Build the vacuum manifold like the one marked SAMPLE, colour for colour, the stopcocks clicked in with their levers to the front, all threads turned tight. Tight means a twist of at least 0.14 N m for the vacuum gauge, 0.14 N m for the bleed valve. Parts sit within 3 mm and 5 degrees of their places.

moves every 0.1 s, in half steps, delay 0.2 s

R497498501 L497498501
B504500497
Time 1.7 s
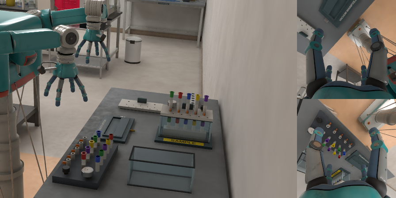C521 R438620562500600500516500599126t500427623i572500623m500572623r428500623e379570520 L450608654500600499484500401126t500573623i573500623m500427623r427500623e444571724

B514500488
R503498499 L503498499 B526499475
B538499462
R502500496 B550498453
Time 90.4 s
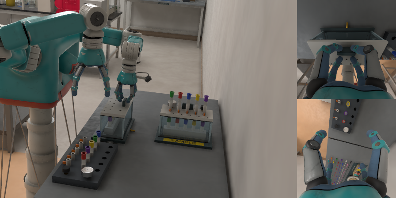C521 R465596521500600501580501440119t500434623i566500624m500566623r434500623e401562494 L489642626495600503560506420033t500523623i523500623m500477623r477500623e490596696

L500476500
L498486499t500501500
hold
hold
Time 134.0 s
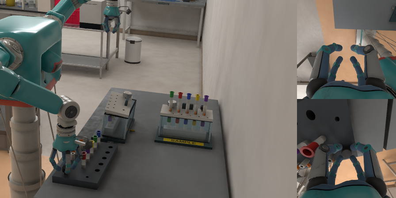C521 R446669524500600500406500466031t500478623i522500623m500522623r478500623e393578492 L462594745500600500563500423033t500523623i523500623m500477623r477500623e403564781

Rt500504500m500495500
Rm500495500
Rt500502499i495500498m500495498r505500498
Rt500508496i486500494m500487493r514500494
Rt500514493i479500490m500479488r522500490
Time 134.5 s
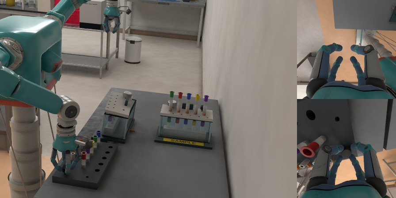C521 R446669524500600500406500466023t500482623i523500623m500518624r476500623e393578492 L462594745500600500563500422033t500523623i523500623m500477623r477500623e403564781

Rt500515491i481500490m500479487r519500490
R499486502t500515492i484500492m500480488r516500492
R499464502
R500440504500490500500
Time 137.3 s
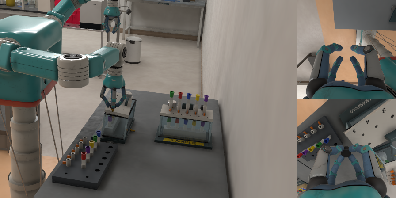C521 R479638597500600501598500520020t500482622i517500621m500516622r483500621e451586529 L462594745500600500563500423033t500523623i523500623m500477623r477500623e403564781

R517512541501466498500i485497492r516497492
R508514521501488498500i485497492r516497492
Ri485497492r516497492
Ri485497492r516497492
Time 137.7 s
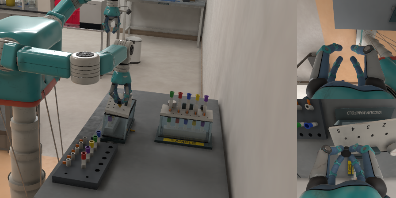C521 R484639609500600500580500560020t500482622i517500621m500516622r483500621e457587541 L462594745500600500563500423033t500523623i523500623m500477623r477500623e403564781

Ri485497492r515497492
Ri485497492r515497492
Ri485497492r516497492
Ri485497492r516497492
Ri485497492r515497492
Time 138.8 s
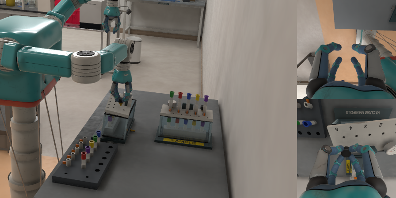C521 R485635610501600500580500561020t500482622i517500621m500516622r483500621e458586542 L462594745500600500563500423040t500527623i526500623m500473623r474500623e404564781

R473474444500564500500i485496492r515496492e474480446 L507508466
R469498433502574501500i485496492r516496492e464486433 L515516439501500503500
R468510429502576501500i485496492r516496492e459492431 L521524415500498504500
R468514431500576500500i485496492r515496492e457498435 L523528401500498504500
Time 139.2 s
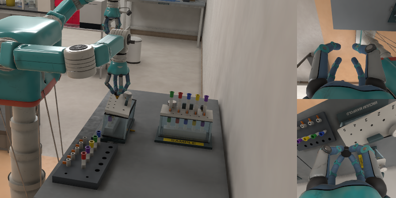C521 R480627601501600500596499526020t500482622i517500621m500516622r483500621e454580535 L463595740500600500563500423042t500528623i528500623m500472623r472500623e406565781

R468516431500576500500i485496493r515496492e455506438 L525528397500498504500
R466518430499576502500i485496493r515496492e453504439 L523530396500498504500e597512451
R465518432499576502500i485496492r516496492 L524530394500498504500e588504445
R465518432500576500500t500516491i485496492m500482490r515496492 L525530395500498504500e588510436
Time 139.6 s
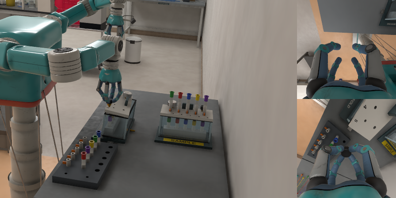C521 R474631586501600500596499471020t500482622i517500621m500516622r483500621e445580521 L469602719496600500564503423042t500528623i528500623m500472623r472500623e426570775

R467518432500576500500i485496492r515496492 L525530397500498504500e585514429
R467518432500576500500i485496492r515496492 L525530397500498504500
R467518432500576500500i485496492r515496492 L525528397500498504500
R467518432500576500500i485496492r515496492 L525528397
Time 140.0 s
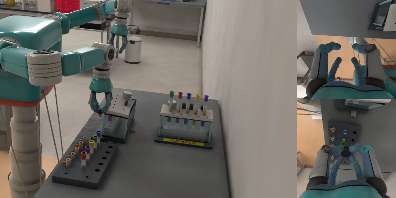C521 R467635571500600500565500424020t500482622i517500621m500516622r483500621e433579509 L474609697492600500565506424042t500528623i528500623m500472623r472500623e445572762

R467518432500576500500i485496492r515496492 L524530394499498502500
R467518432498576499500i485496492r515496492 L525530397500498504500
R467518432498576499500i485496492r515496492 L525528397500498504500
R467518432500576500500i485496492r515496492 L525530397500498504500
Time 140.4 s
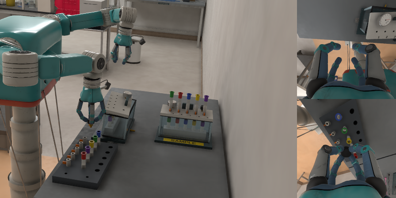C521 R460640556500600500514500401020t500482622i517500621m500516622r483500621e418578499 L480616674489599501566508425042t500528623i528500623m500472623r472500623e460576743

R467520432500576500500i485496492r515496492 L525530397
R467522432500576500500i485496492r515496492 L525530395501498503500
R468526435500574500500i485496492r515496492 L525528397500498504500
R471532439501574498500i485495492r515495492 L523528401
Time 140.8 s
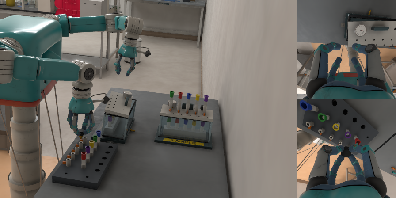C521 R454645542500600499459500409020t500482622i517500621m500516622r483500621e403575494 L486623652485599501567511426042t500528623i528500623m500472623r472500623e467580721

R472538441498576499500i485495492r515495492 L522530407499498502500
R475546449498568499500i485495492r515495492 L518528425
R481558461500556500500i485495492r515495492 L512526453500498500500
R487556476500538500500i485495492r515495492 L506516476
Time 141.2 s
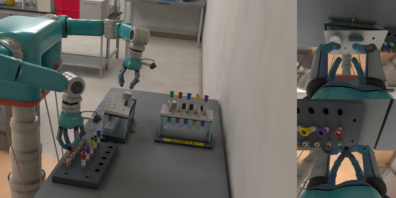C521 R448653529500600499417500444020t500482622i517500621m500516622r483500621e392572493 L491630631482598501567514427042t500528623i528500623m500472623r472500623e468583698

R493544490500518500500i485495492r515495492 L501506492
R497526497i485495492r515495492
Ri485495492r515495492
Ri485495492r515495492
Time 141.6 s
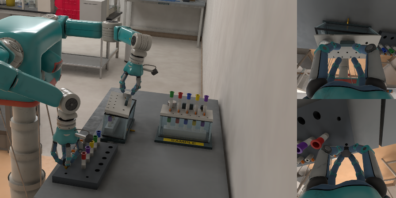C521 R446664524500600500406500465020t500482622i517500621m500516622r483500621e391574492 L492633626482598501568514428042t500528623i528500623m500472623r472500623e467585689

Ri485495492r515495492
Ri485495492r515495492
Ri485495492r515495492
Ri485495492r515495492
Ri485495492r515495492
Ri485495492r515495492
R497500501i485495493m500483491r515495493
R497506501i485495493r515495493
R497508501501500498500t500517490i485495492r515495492
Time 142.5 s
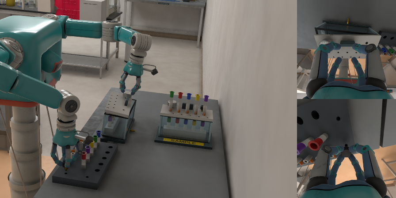C521 R446665524500600500406500465020t500482622i517500621m500516622r483500621e391575492 L492633627482598501568513428042t500528623i528500623m500472623r472500623e467585689

R500508500i485495492r515495492
R498506499i485495492r515495492
R498506499t500516491i485495492r515495492
R498506499i485495492r515495492
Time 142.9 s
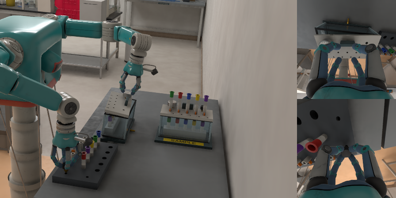C521 R446667524501600500406501465020t500483622i517500621m500516622r483500621e391576492 L492633627482598501568513428042t500528623i528500623m500472623r472500623e467585689

R499506502i485495492r515495492
R499506502i485495492r515495492
R498506499i485495492r515495492
R498504499i485495492r515495492
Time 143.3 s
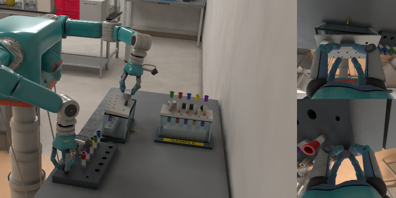C521 R446669524501600500406501465020t500483622i517500621m500516622r483500621e392577492 L492633627482598501568513428042t500528623i528500623m500472623r472500623e467585689

Ri485495492r515495492
Ri485495493r515495493
Ri485495493r515495493
Ri485495492r515495492
Ri485495492r515495492 L500504500
Ri485495492r515495492 L499518497500502500500
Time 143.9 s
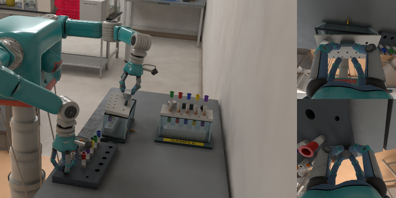C521 R446669524501600500406501465020t500483622i517500621m500516622r483500621e392577492 L492633627482598501568513428042t500528623i528500623m500472623r472500623e467585689

Ri485495492r515495492 L498532495
Ri485495492r515495492 L495540496498502499500
Ri485495492r515495492 L494540499
Ri485494493r515495493 L495532502
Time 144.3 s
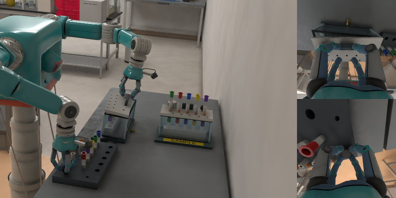C521 R446669524501600500406501465020t500483622i517500621m500516622r483500621e392577492 L492638626482598501567513427042t500528623i528500623m500472623r472500623e467587689

Ri485494493r515494493 L496522500
Ri485494492r515494492
Ri485494492r515494492 L497500501
Ri485494492r515494492
